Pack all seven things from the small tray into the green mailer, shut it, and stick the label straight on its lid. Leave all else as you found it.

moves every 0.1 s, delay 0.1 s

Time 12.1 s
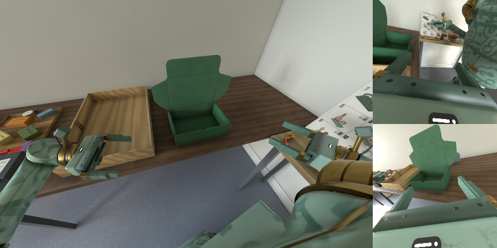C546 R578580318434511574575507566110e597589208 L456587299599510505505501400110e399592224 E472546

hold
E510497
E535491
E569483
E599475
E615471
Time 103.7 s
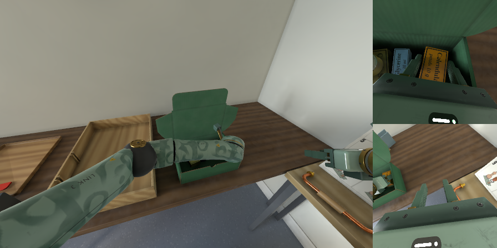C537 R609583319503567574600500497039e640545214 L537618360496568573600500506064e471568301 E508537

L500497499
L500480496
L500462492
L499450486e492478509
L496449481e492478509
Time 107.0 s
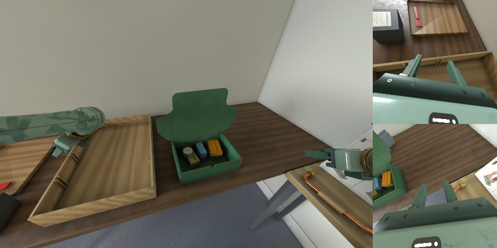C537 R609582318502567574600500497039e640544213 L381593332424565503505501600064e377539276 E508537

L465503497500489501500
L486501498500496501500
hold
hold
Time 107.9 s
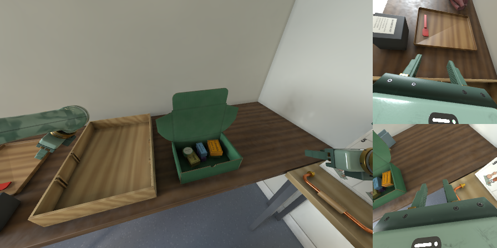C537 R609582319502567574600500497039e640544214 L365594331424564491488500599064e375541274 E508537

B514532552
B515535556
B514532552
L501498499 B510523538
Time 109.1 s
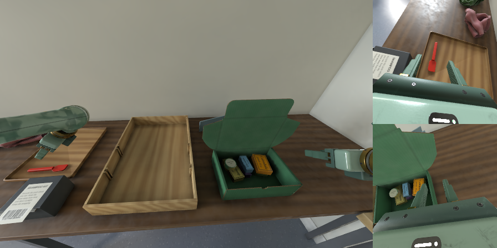C537 R609582318503567574600500497039e640544213 L366595331424564491488500599064e376541274 E508537

L473533498
L466542498
L467541498
L470537498
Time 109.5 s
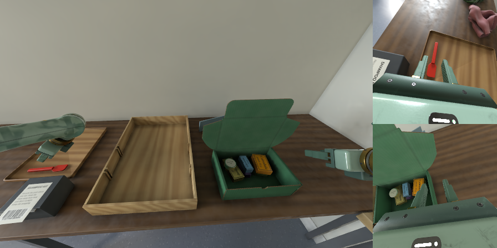C537 R609582318503567574600500497039e640544213 L357605331424564490488501599035e375545272 E508537

L474534498501501500500
L479529498
L484524498
L491514499
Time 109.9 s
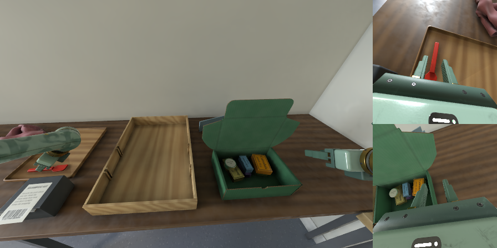C537 R609582318503567574600500497039e640544213 L346620330424564491488500599035e375550273 E508537

hold
hold
hold
hold
L500499499500500500474
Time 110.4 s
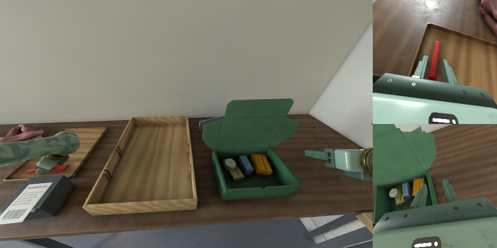C537 R609582318503567574600500497039e640544213 L344623330424564491489500599035e375551273 E508537

hold
hold
hold
hold
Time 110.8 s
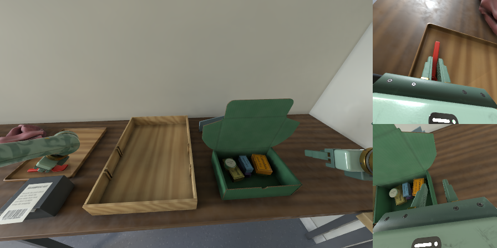C537 R609582318503567574600500497039e640544213 L344623330424564491489500599013e375551273 E508537

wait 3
L500498500
L502489500
L505477500
L511463500
L518455501500501500500e495484493
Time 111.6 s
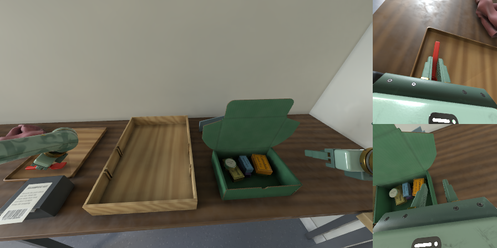C537 R609582318503567574600500497039e640544213 L345617330424564492489500599013e374550271 E508537

L531459502500506500500
L543469502499510500500
L552480501499514500500
L557487501499516500500
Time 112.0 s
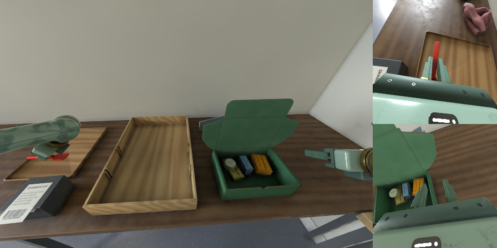C537 R609582319503567574600500497039e640544213 L359602331423564499499500600013e372545268 E508537

L559490501500517500500
L559491502500517500500
L559491501500517500500
L560491501499518500500
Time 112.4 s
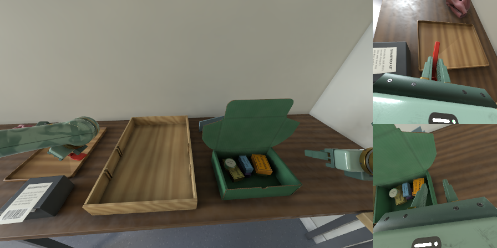C537 R609582319503567574600500497039e640544213 L383597332425564518523499597013e374544271 E508537

L560491501499518500500e518490525
L560491501500518500500e521488527
L560491501500517499500
L560491500500517499500
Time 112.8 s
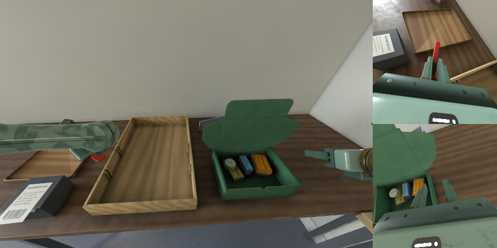C537 R609582319503567574600500497039e640544213 L408594332432564536547500588013e381540281 E508537

L561491500500518500500
L561491500500518500500
L561491500499517500500
L561490500499517499500
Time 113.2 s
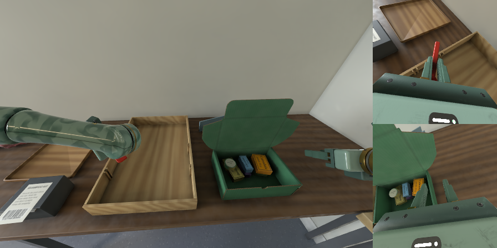C537 R609582319503567574600500497039e640544213 L433590332443564552567500574013e393535293 E508537

L560491500500518499500
L561491500500518499500e538497519
L561491499500517500500e539500518
L561490499500518500500
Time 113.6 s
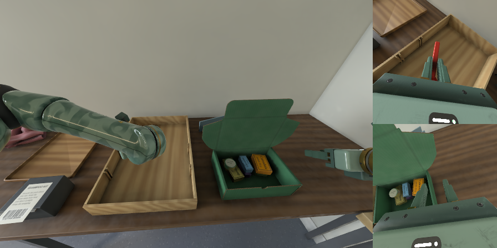C537 R609582319503567574600500497039e640545213 L458586332458564564583500555013e409531303 E508537

L560491498500519500500
L558492497500519499500
L553494494500520499500e526516508
L548496493500520499500e520522506
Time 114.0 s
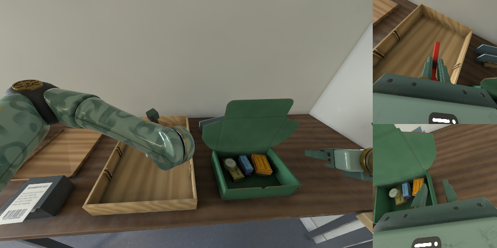C537 R609582319503567574600500497039e640544213 L483583331476564573595500531013e425532308 E508537

L541498491500520500500e513525505
L536499489500520500500e509526503
L531501488500521499500e504528501
L528502487500521499500e503528499
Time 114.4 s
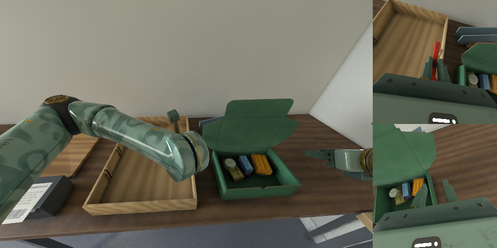C537 R609582319503567574600500497039e640544213 L499582327497565576600501503013e432541310 E508537

L526503486500520500500
L524503485500520500500
L523504484500520499500
L522504483500520499500
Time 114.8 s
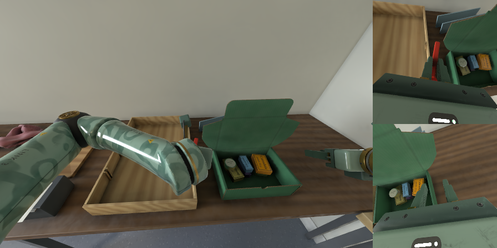C537 R609582319503567574600500497039e640544213 L510583322519565574597500474013e433551310 E508537

L521503483500520500500
L522503483500520500500
L522504483500520499500
L521504483500520499500
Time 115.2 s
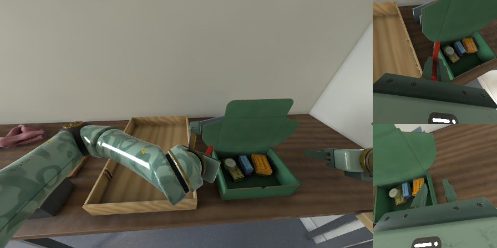C537 R609582319503567574600500497039e640544213 L519585315539565565586500448013e432558309 E508537

L521503482500521500500
L519503483500519500500
L512502489500512500500
L504500496
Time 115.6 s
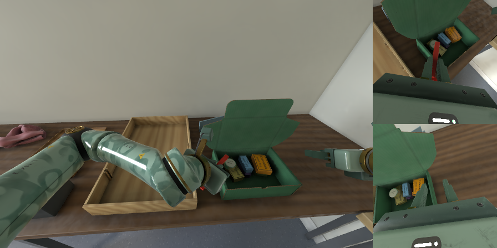C537 R609582319503567574600500497039e640544213 L528586308556564553568500427013e431562308 E508537

hold
hold
L508501493500508500500
L516503486500515500500
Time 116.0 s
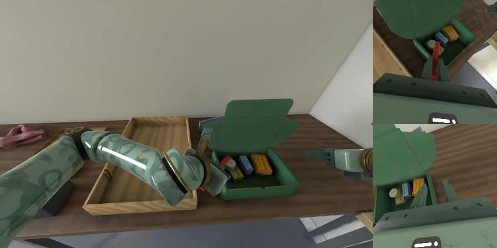C537 R609582319503567574600500497039e640544213 L528586307557564551567500425013e431562308 E508537

L513502489500512499500
hold
hold
hold
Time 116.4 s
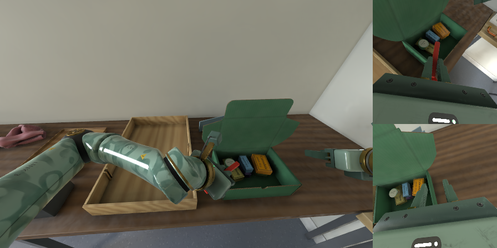C537 R609582319503567574600500497039e640544213 L533587304564564543556500417013e431564308 E508537

hold
B500495503
B501487508
B502477515
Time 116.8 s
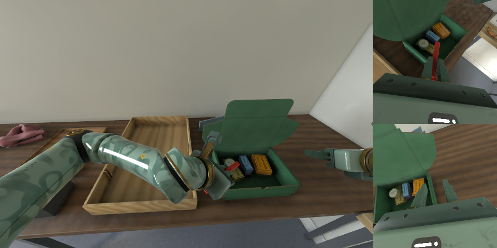C537 R610582318503567574600499497039e640544213 L533587304564564543556500417013e431564308 E508537

L502500499 B503468520
B504460525
B505453529
B505448532
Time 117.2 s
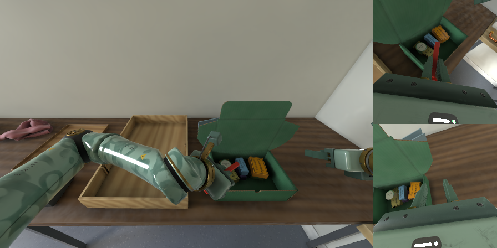C537 R609582319503567574600500497039e638544212 L533587304564564543556500417013e430564308 E508537

B505443535
B506441537
B507441537
B506443536
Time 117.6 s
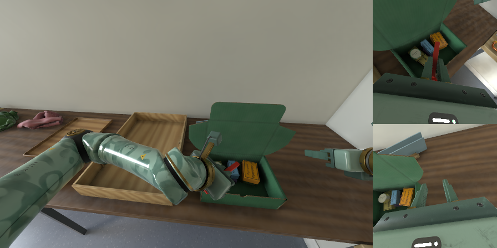C537 R609582319503567574600500497039e637545212 L533587304564564543556500417013e430564309 E508537

B505446534
B505449532
B505456527
B504462523
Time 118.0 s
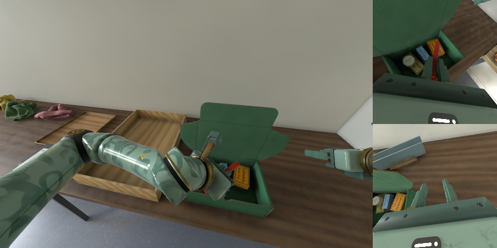C537 R609582319502567574600500497039e637545212 L533587304564564543556500417013e430564309 E508537

B502471518
B501480512
B501491506
hold
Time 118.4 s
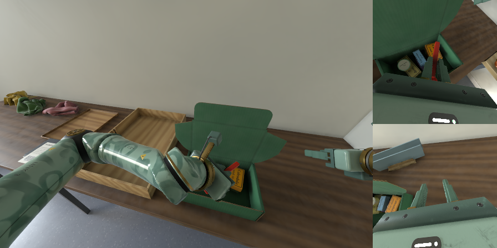C537 R609582319502567574600500497039e639544213 L532587304564564543556500417013e430564308 E508537

hold
hold
hold
hold
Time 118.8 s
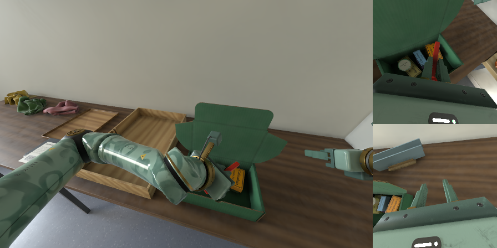C537 R609582319503567574600500497039e640544213 L533587304564564543556500417013e431564308 E508537

hold
L513513508
L526526516
L532533519500501500500
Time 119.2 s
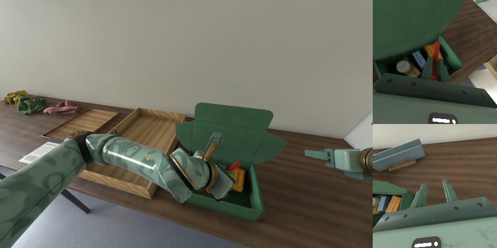C537 R609582319503567574600500497039e640544214 L536591306564564543556500417013e433565308 E508537

L530532518
L523531514
L516530509
L509528505
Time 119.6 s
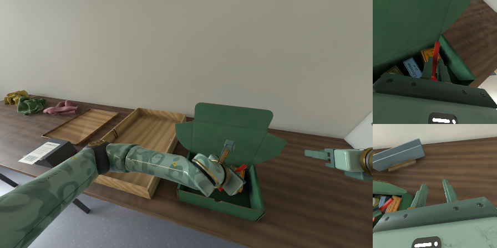C537 R609582319503567574600500497039e640544213 L547604313564564542555500417013e441572305 E508537

L505525502
L502515500
hold
hold
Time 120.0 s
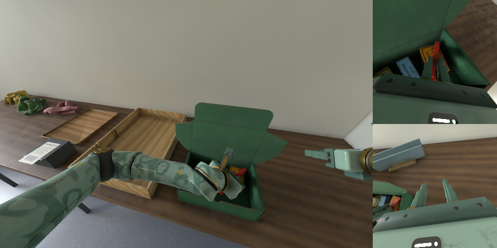C537 R609582319503567574600500497039e640544214 L549611314565563543555500417013e442578303 E508537

hold
L499503500499500501510
L499503500499500501509
hold
L500500499
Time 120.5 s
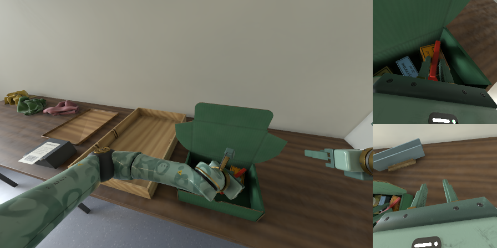C537 R609582319503567574600500497039e640544213 L549612314564564542555500417022e442578303 E508537

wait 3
R500498499 L499498500
R500493499e500495499 L500493500e500490500
R499485499e499488499 L500486500501500500500e500479498
R499479498501500500500e499482499 L500479499e500470496
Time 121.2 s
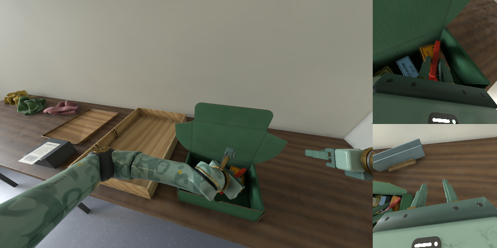C537 R609582319502567574600500497039e640544213 L549612314564564542555500417022e442577303 E508537

R499475498e499480498 L499474499e499466496
R500471499e499480499 L499470499e499463497
R500472500e499481500 L500472500e499464497
R500476500e499482500 L500476500e500468496
